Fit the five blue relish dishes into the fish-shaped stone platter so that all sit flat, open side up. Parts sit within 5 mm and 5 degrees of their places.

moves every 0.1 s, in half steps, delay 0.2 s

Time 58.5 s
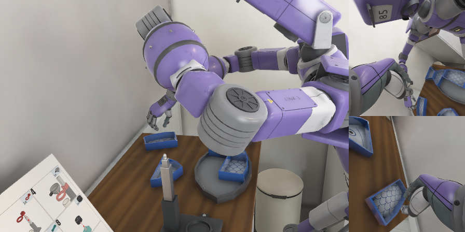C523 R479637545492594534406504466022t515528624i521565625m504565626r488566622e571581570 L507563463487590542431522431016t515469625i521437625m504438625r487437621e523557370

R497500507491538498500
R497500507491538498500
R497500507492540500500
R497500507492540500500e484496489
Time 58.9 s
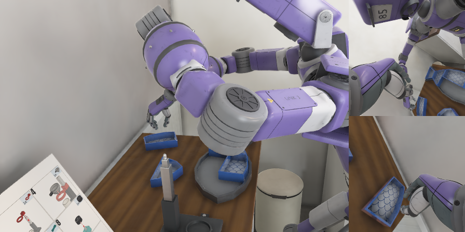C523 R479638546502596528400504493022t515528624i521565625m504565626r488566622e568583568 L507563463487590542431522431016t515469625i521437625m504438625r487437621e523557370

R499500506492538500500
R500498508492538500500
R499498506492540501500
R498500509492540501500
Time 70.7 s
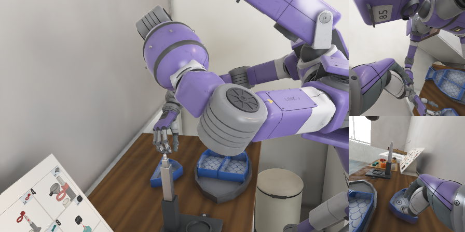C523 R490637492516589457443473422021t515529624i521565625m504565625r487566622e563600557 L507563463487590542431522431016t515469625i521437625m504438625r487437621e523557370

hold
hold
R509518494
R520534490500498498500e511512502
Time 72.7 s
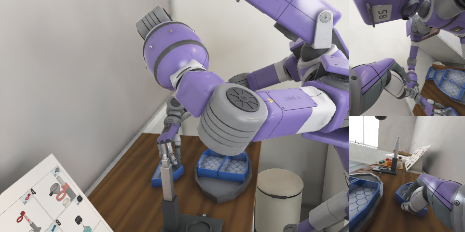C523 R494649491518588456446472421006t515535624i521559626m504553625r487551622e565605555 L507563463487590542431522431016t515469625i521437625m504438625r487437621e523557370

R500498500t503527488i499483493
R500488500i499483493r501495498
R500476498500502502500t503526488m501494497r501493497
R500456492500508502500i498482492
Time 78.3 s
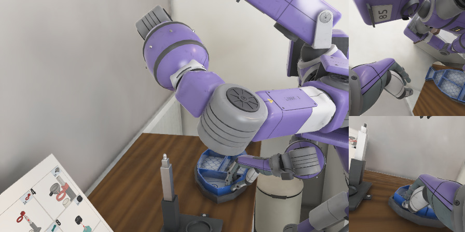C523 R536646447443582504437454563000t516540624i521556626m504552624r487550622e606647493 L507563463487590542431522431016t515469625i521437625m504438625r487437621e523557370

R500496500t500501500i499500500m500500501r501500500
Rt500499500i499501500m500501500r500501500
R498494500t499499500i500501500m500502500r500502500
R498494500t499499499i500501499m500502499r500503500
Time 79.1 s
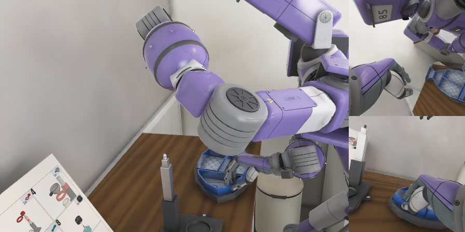C523 R536645447443582504437454562006t516536624i520559625m504556624r488553622e605647493 L507563463487590542431522431016t515469625i521437625m504438625r487437621e523557370

Rt500498501
R500498500
R500490500r500501500
R498476502t500497500i500503500m500504500r500504500
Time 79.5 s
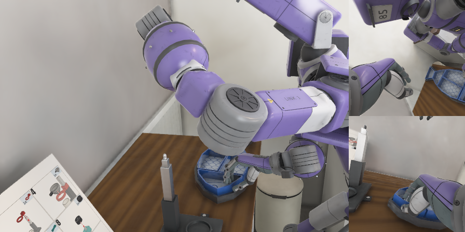C523 R536645447443582504437454562016t515531624i521563625m504562625r487562622e605647493 L507563463487590542431522431016t515469625i521437625m504438625r487437621e523557370

R496454511t500492500i500509500m500509500r500509500e482496491
R492434522t500488500i500512500m500512500r500511500e474494491
R485422539r500509500e469494496
R482422554e460494505
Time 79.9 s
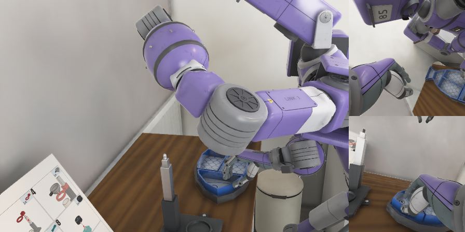C523 R535638448443582504437454562026t515526624i521568625m504567625r487568622e602647491 L507563463487590542431522431016t515469625i521437625m504438625r487437621e523557370

R476430568e440490526
R475442572e438488538
R473456572e451490544
R478472565e473494540
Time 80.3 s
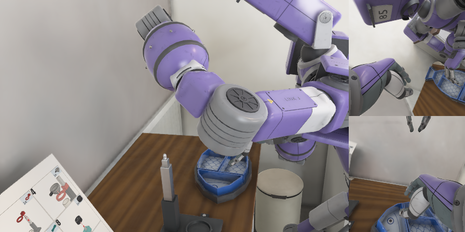C523 R531622460443582504437454562041t515519624i521575625m504574625r487575622e592645496 L507563463487590542431522431016t515469625i521437625m504438625r487437621e523557370

R483486552e488498535
R488496535e497500525
R492500520e499500515
R496500509e501500508
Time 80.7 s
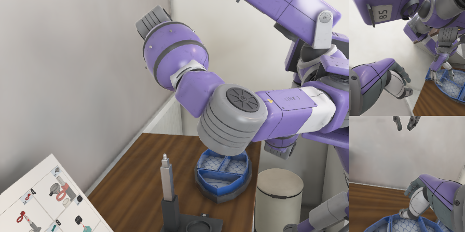C523 R527617472444582504437454562041t515519624i521575625m504574625r487575622e588644503 L507563463487590542431522431016t515469625i521437625m504438625r487437621e523557370

Re500498502
hold
hold
hold
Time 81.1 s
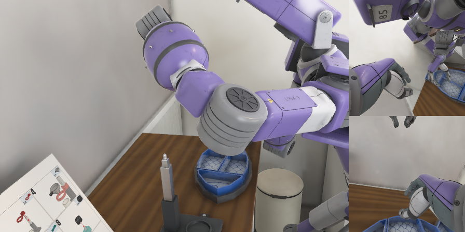C523 R526617474443582504437454562041t515519624i521575625m504574625r487575622e588644504 L507563463487590542431522431016t515469625i521437625m504438625r487437621e523557370

hold
hold
hold
hold
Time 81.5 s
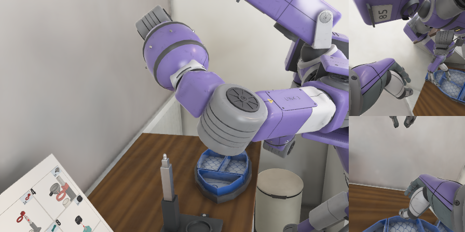C523 R526617474443582504437454562041t515519624i521575625m504574625r487575622e588644504 L507563463487590542431522431016t515469625i521437625m504438625r487437621e523557370

hold
hold
hold
hold
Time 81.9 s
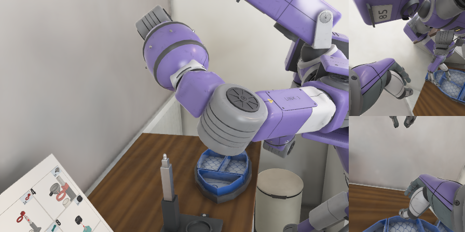C523 R526617474443582504437454562041t515519624i521575625m504574625r487575622e588644504 L507563463487590542431522431016t515469625i521437625m504438625r487437621e523557370

done
